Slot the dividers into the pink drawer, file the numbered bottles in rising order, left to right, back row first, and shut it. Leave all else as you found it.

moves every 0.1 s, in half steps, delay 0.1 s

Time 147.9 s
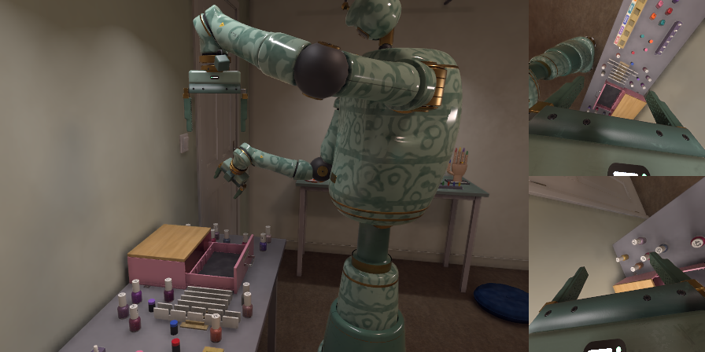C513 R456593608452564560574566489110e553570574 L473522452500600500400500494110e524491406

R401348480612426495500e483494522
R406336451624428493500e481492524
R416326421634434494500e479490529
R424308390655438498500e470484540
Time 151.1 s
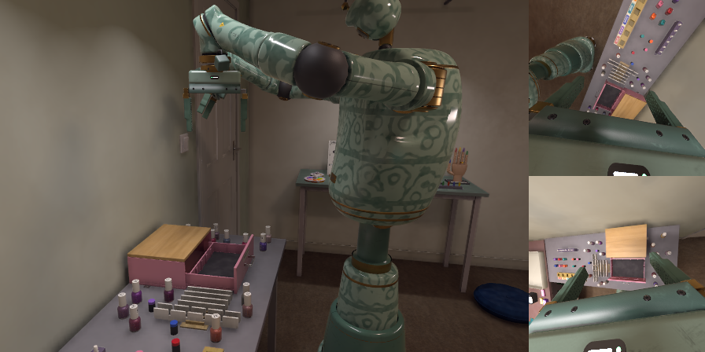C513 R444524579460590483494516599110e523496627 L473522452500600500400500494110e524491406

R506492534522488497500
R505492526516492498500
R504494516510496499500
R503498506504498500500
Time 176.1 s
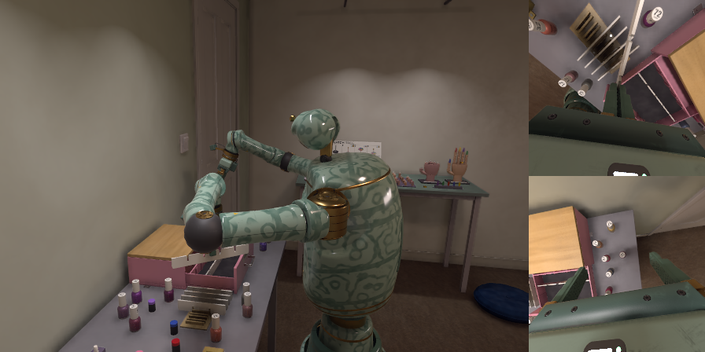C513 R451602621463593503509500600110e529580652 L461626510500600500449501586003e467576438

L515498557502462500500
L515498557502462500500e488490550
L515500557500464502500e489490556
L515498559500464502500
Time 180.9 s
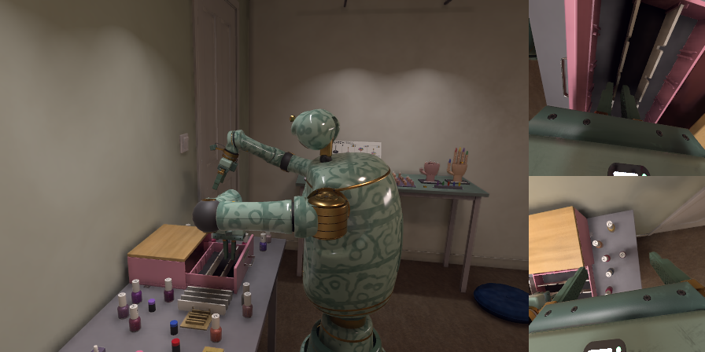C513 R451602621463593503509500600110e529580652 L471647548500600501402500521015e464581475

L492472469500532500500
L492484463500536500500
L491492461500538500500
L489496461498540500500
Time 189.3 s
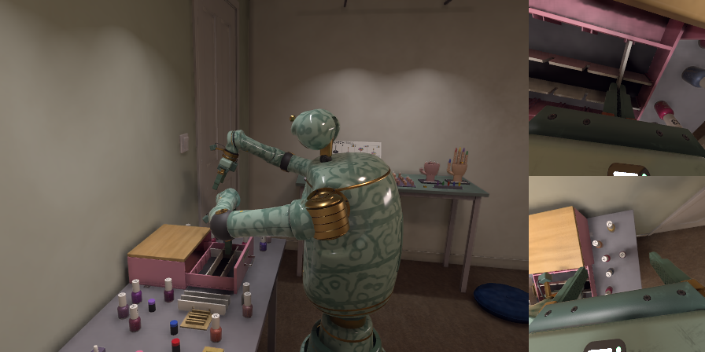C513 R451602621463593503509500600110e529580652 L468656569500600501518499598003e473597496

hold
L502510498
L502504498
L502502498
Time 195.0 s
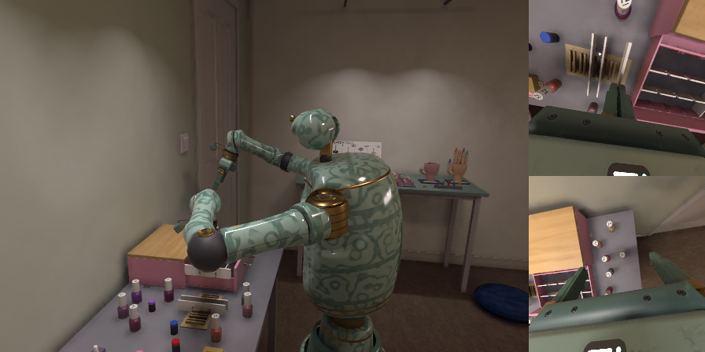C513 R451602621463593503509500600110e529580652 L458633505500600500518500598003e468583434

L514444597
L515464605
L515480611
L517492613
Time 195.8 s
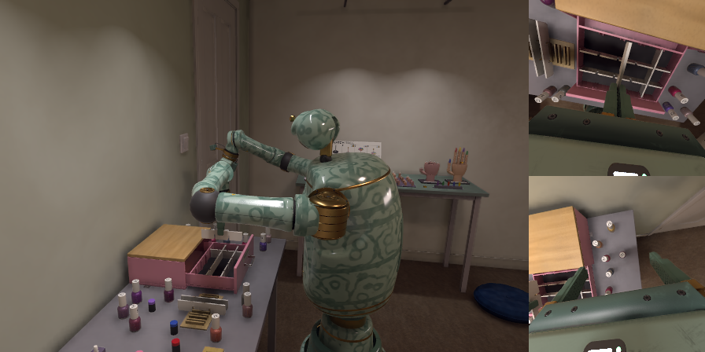C513 R451602621463593503509500600110e529580652 L464626549500600499518501598003e464575477

L507558545
L503564526
L501556510
L500540500
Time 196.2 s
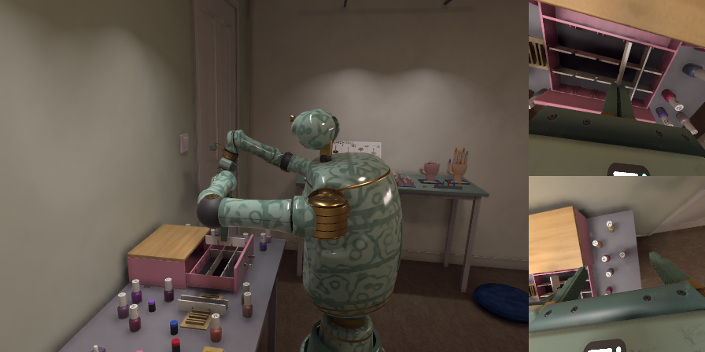C513 R451602621463593503509500600110e529580652 L465638556500600499518501598003e466584483

L500520498
hold
L500500500
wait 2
L500510500
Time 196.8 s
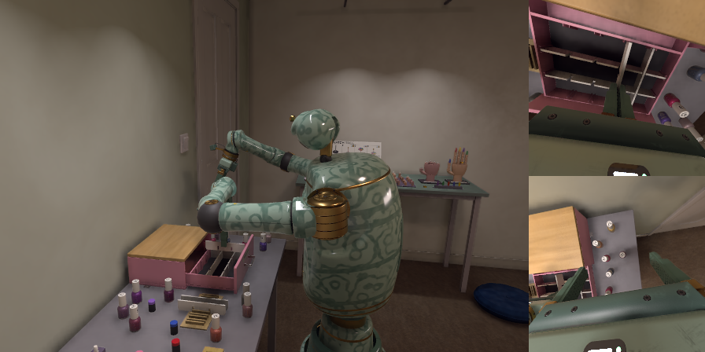C513 R451602621463593503509500600110e529580652 L465641556500600500518500598003e466586483

L500520500502500500500
L500524500
L500522500
L502522500
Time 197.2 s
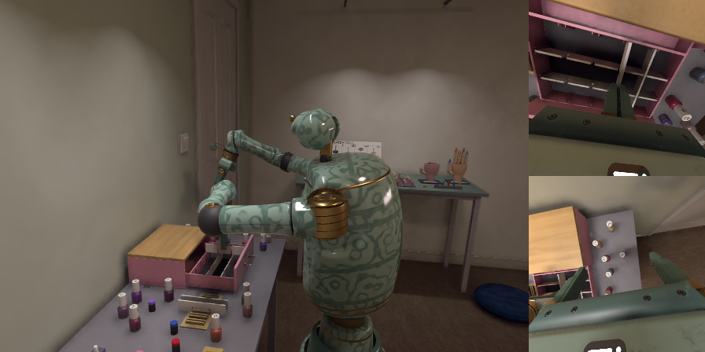C513 R451602621463593503509500600110e529580652 L465645556500600501518499598003e466589483

L502524500
L502530500e506528501
L500534498
L500536498
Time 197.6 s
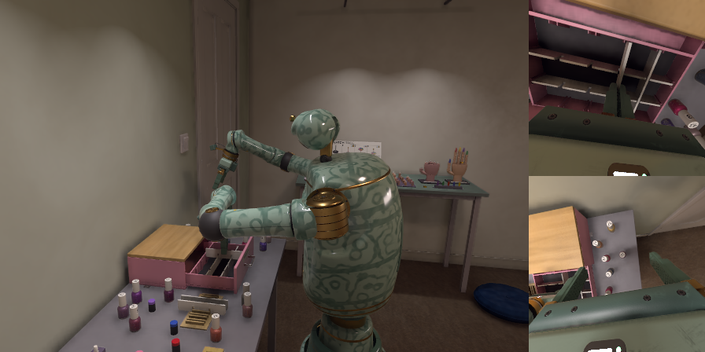C513 R451602621463593503509500600110e529580652 L465650556500600501518499598003e467594483

L500534498
L500530500
L502524500
L502516498
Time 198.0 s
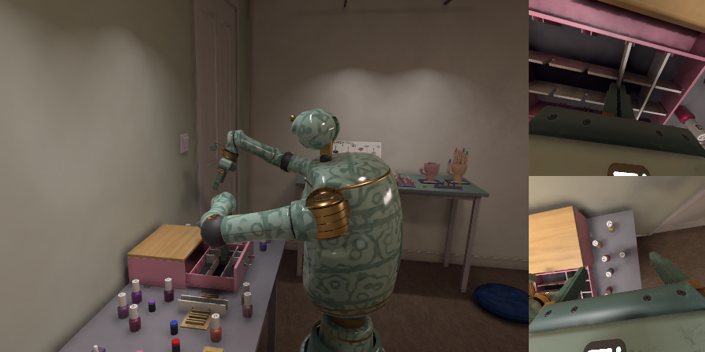C513 R451602621463593503509500600110e529580652 L465656556500600501518499598003e468597483

hold
L502510498
L502504498
hold
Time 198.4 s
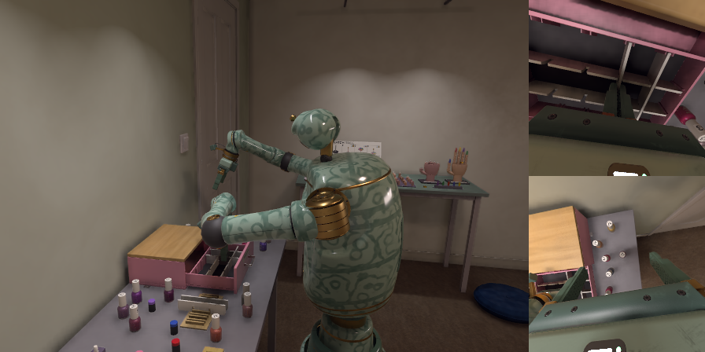C513 R451602621463593503509500600110e529580652 L465656556500600501518499598003e468597483

hold
hold
hold
L502502498498500500512
hold
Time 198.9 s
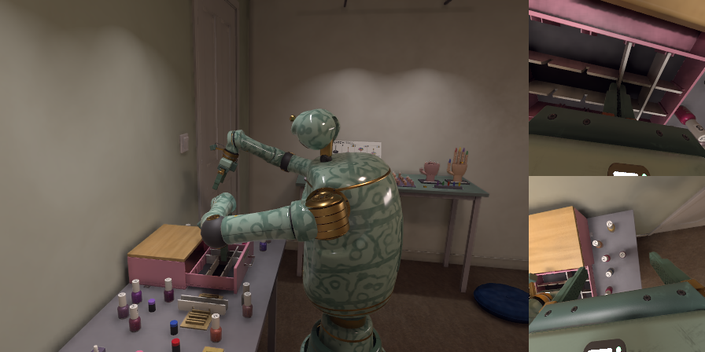C513 R451602621463593503509500600110e529580652 L465656556500600501518499598005e468597483

L502498500500500500500
L502496500
L500494500
L500492500
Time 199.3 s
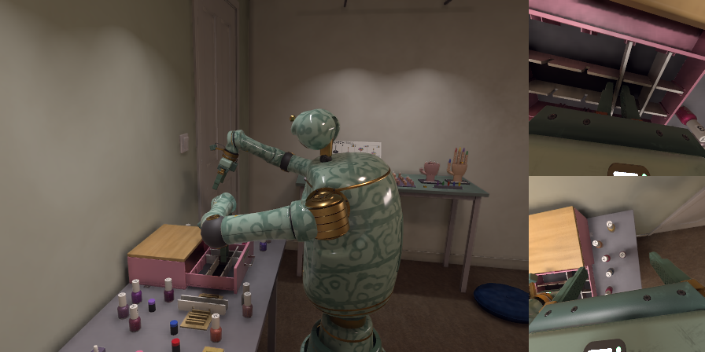C513 R451602621463593503509500600110e529580652 L465656556500600500518499598015e468597483

L500480500
L502468498
L498454486
L498450470
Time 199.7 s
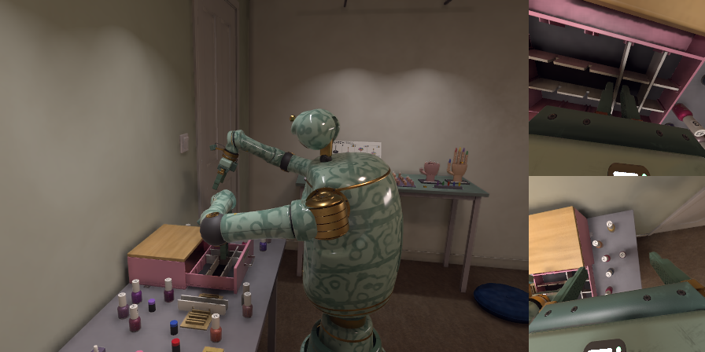C513 R451602621463593503509500600110e529580652 L465651556500600500518499598015e467593482

L493456438
L490470413
L488482397
L487490393
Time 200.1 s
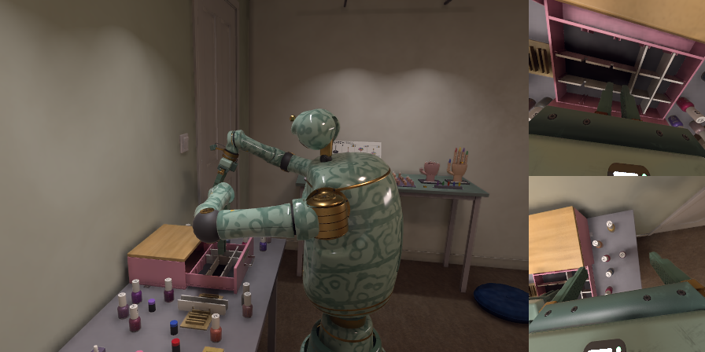C513 R451602621463593503509500600110e529580652 L463643542500600501518499598015e464588466

L487494393
L487498393
L487502395
L488504397
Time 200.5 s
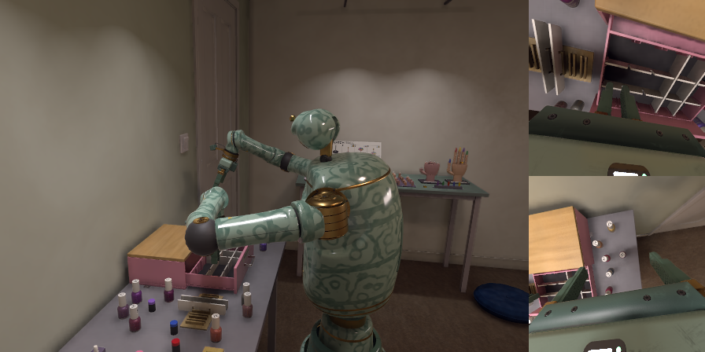C513 R451602621463593503509500600110e529580652 L460642520500600501518499598015e466588444

L488504403
L489508409
L492514418
L492518430
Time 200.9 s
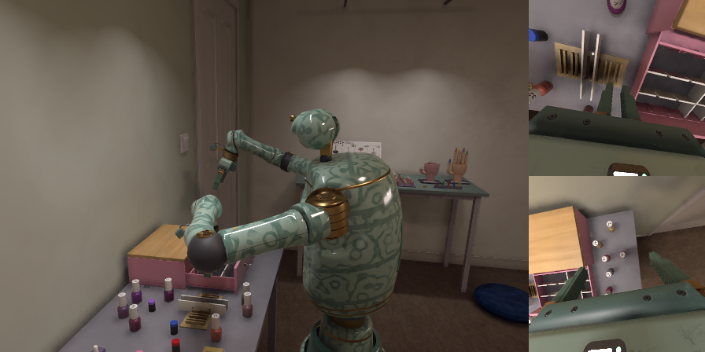C513 R451602621463593503509500600110e529580652 L457643500500600501518499598015e472589427

L495522454
L497522478
L501514494
hold
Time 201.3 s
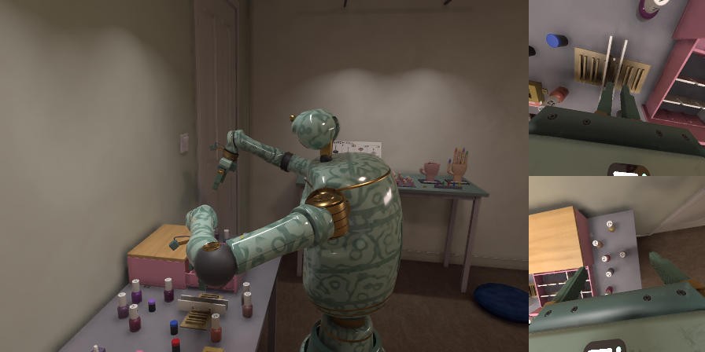C513 R451602621463593503509500600110e529580652 L456648492500600501518499598015e476591422

L502500500
hold
hold
L500512500
L498524500
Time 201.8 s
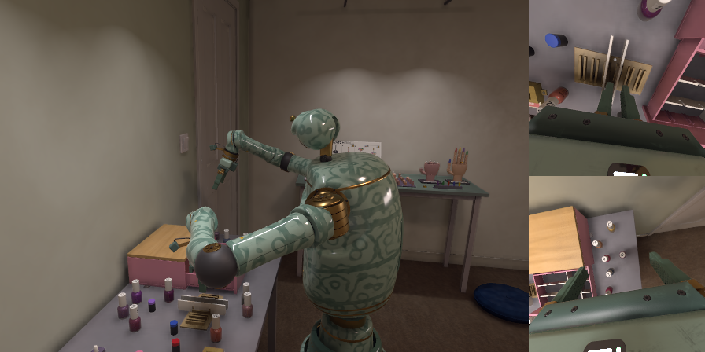C513 R451602621463593503509500600110e529580652 L456648492500600500518500598015e476591422

L500536500
L500540500
L502534500
L500524500
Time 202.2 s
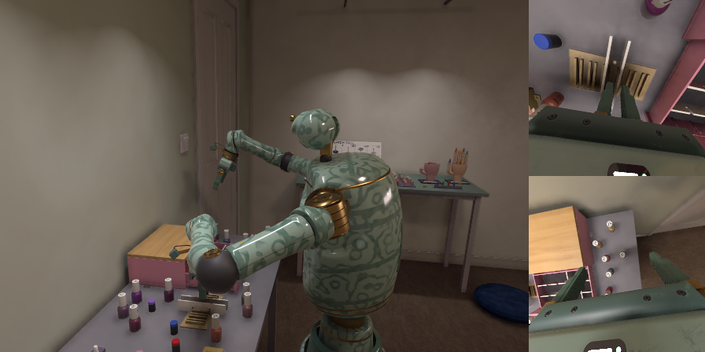C513 R451602621463593503509500600110e529580652 L456656492500600500518500598015e477596422

L500514500
hold
hold
L502498500500500500485
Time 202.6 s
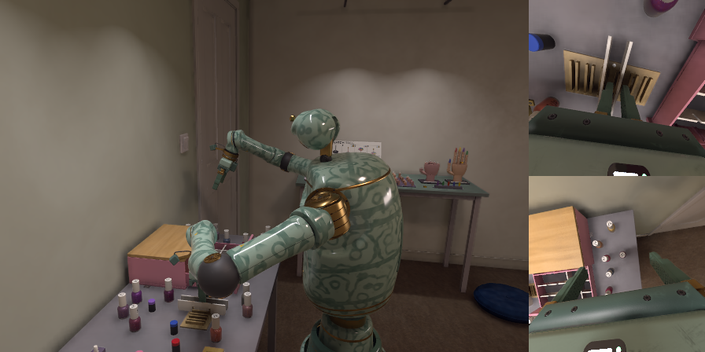C513 R451602621463593503509500600110e529580652 L456658492500600500518500598015e477597422

hold
hold
L500500500
L500498500
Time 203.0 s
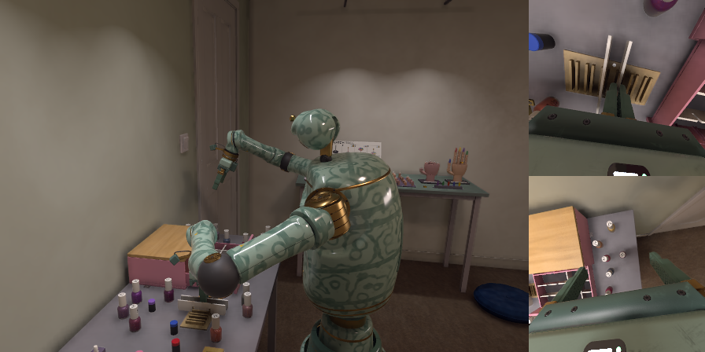C513 R451602621463593503509500600110e529580652 L456658492500600500518500598003e477597423

L500484500
L502466500
L502448500
R502498500 L500436504
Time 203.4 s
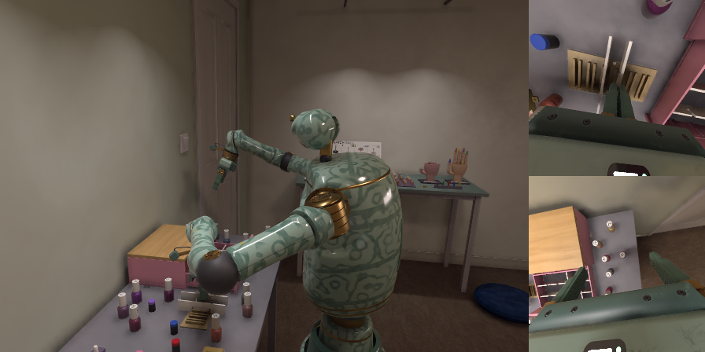C513 R451602621463593503509500600110e529580652 L456652492500600501518500598003e476594422

L502420516
L504410530
L508416553
L511428573
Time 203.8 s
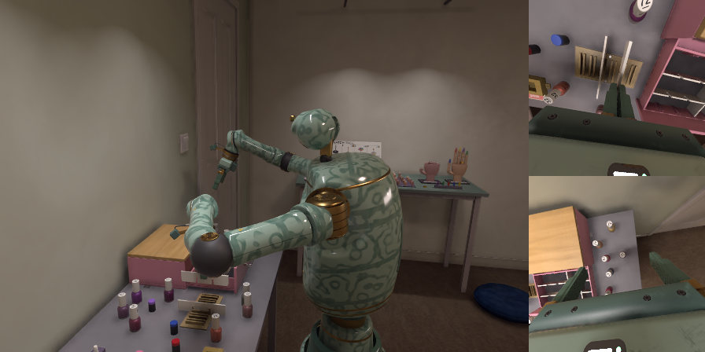C513 R451602621463593503509500600110e529580652 L457635498500600500518500598003e472583427

L511448589
L512464599
L514480603
L515490605500500502500e478496601
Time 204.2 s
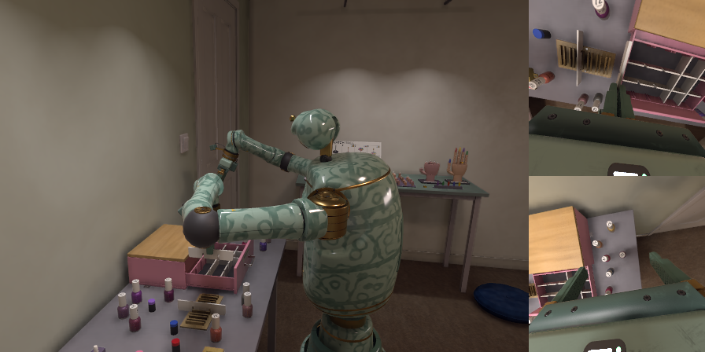C513 R451602621463593503509500600110e529580652 L459627518501600500518500598003e465576446

L515496605
L514502597
L511518579
L509536557
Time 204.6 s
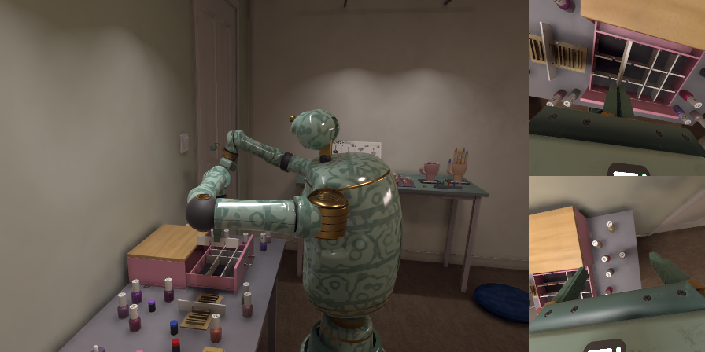C513 R451602621463593503509500600110e529580652 L462628538500600499518501598003e463576466

L504552534
L502558516
L501550506
L500536500
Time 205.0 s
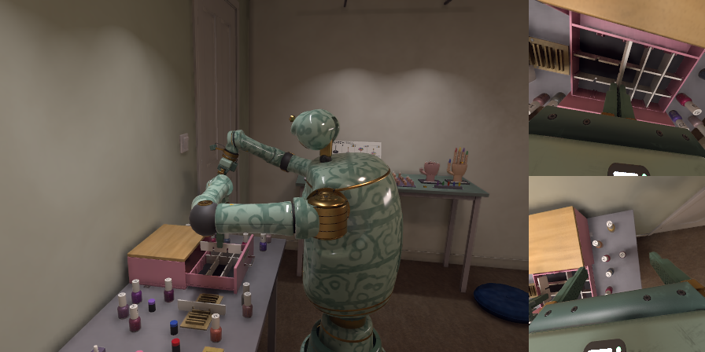C513 R451602621463593503509500600110e529580652 L463638543500600500518500598003e463584471

L500520498
hold
hold
hold
hold
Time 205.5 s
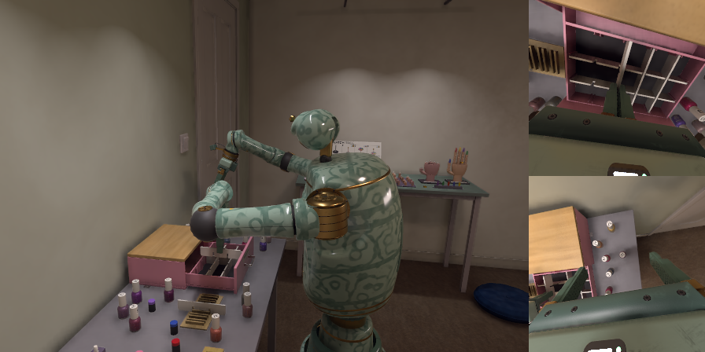C513 R451602621463593503509500600110e529580652 L463641543500600500518500598003e464586470

L502508500
L504520498
L504524498
L502522500502500500500
L500522500
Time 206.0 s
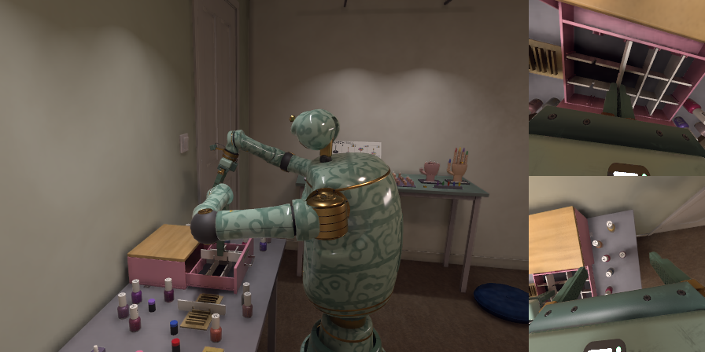C513 R451602621463593503509500600110e529580652 L463645543500600500518500598003e464589470

L500524500
L502530500
L502534500
L500536498
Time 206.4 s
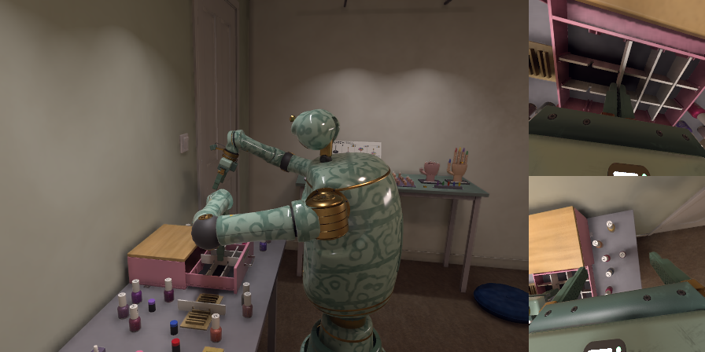C513 R451602621462593503509500600110e529580652 L463650543500600501518499598003e465594470

L500536498
L502532498
L502526498
L502518498
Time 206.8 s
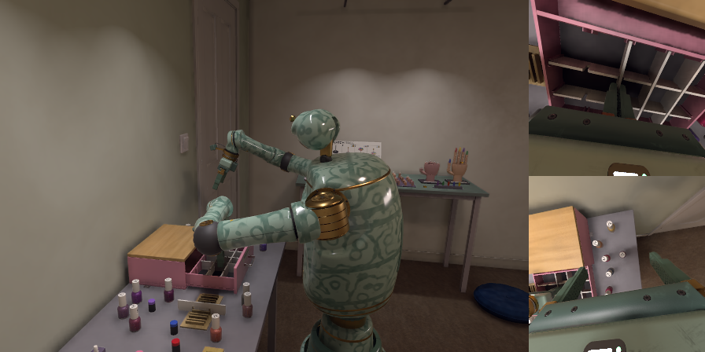C513 R451602621463593503509500600110e529580652 L463656543500600501518499598003e465597470

L502516498
L502510498
L502506498
L502504498
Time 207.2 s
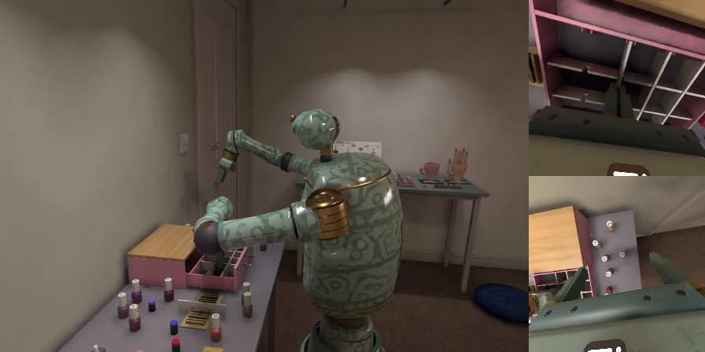C513 R451602621463593503509500600110e529580652 L463656543500600501518499598003e465597470

hold
hold
R499500494500502496491 L502502498498500500512
R496502486499502488472
R493508475498504480500
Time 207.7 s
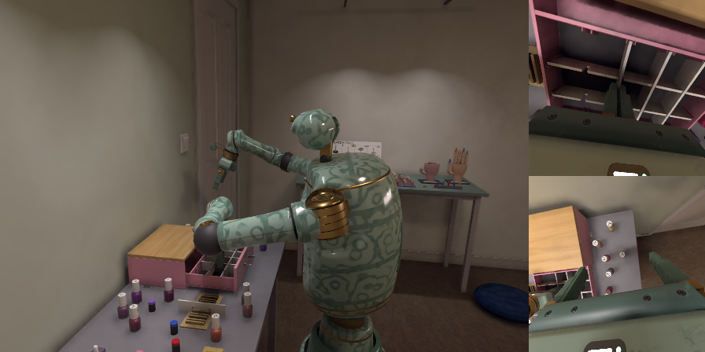C513 R451602621465593503510500599087e527579651 L463656543500600500518500598015e465597470

R492514467497506474479 L500496500
R492528463497506472500
R492542463497506472486 L500492500
R494560466497506474500 L502480500
